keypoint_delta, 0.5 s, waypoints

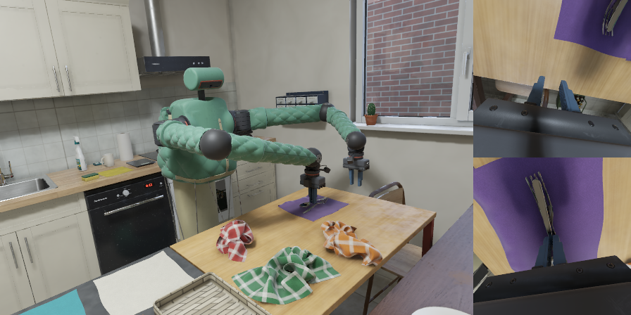R 313 543 1317, 0 100 0, 60 0 -80, 6. L 536 495 1379, 0 100 0, -63 0 78, 30. Base. Camera 707, -2 23 97, 100 8 0

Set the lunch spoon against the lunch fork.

R499507500504500495497500504 L500500500 B500500500
